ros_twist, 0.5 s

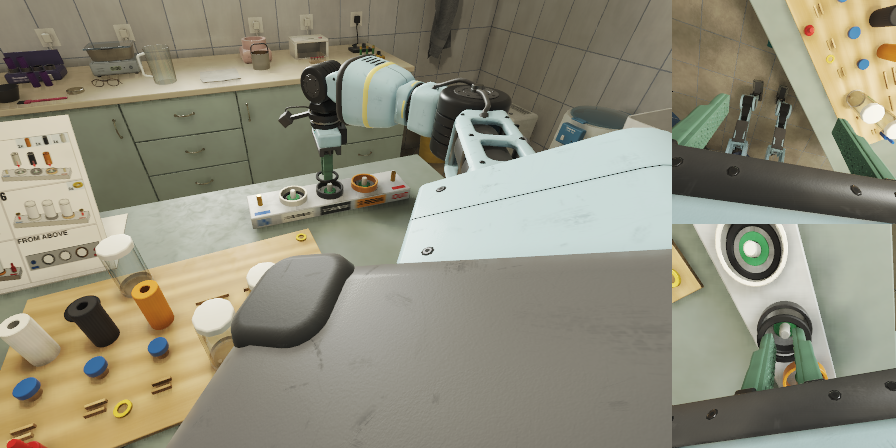R 384 -715 89, -1 0 -100, 52 -85 0, 19. L 431 -34 318, 0 0 -100, 0 -100 0, 110. Base. Head -70 40. Camera 130 -80 502, 26 -72 -64, -94 -34 0

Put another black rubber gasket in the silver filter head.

right_twist: {linear: {x: -0.007, y: -0.005, z: -0.050}, angular: {x: 0.01, y: 0.01, z: 0.00}}
right_gripper: {position: 0.025}
left_twist: {linear: {x: 0.000, y: 0.000, z: 0.000}, angular: {x: 0.00, y: 0.00, z: 0.00}}
left_gripper: {position: 0.110}
cmd_vel: {linear: {x: 0.000, y: 0.000}, angular: {z: 0.000}}
head: {pan: 0.00, tilt: 0.00}
